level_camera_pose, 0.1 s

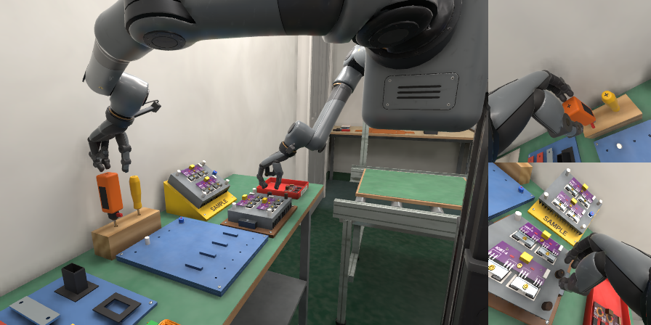R 90 334 1000, 1 100 -2, -89 2 46, 30, tips 17 24 124, 26 70 124, 6 70 125, -13 40 67. L -356 182 740, 0 100 2, 93 0 -37, 56, tips 17 -10 124, 27 -83 125, 6 -83 125, -13 -40 65. Base. Camera 414, -1 24 97, 100 2 0
R522583500501600498411502546030t500500500i500500500m500500500r500500500 L411546435500600502593500463056t500500500i500500500m500500500r500500500 B500500500

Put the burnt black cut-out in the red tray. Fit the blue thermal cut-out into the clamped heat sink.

R523583500501600498411502546030r500500499 L422546436500600501592500461056i500499500m500500499r500500501
